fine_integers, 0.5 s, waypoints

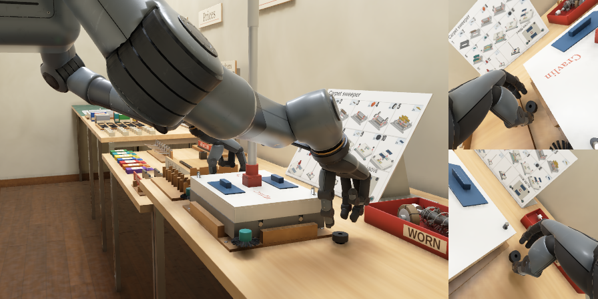R 569 -156 872, 0 -1 -100, 93 36 0, 43, tips 17 17 124, 26 76 125, 6 76 124, -13 41 66. L 482 203 871, -1 -1 -100, -100 -2 1, 43, tips 16 -17 124, 26 -76 124, 6 -76 124, -13 -40 66. Base. Camera 84 -846 1130, 34 92 -16, 94 -35 0
56852,-15560,87209,17768,25869,-73,4264,1725,1702,12375,2619,7606,12458,560,7625,12444,-1314,4055,6646,48190,20314,87110,22328,-21921,-84,4262,1629,-1718,12355,2623,-7631,12423,560,-7629,12422,-1308,-3983,6627,0,0,0

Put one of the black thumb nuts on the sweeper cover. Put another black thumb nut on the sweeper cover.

56795,-15607,84038,17770,25870,-72,3478,1725,2202,12375,2620,7106,12458,560,7125,12444,-1333,4053,6657,48258,20285,84111,22328,-21923,-83,3439,1729,-2318,12355,2623,-7231,12423,560,-7230,12422,-1321,-4020,6600,-2,0,-1
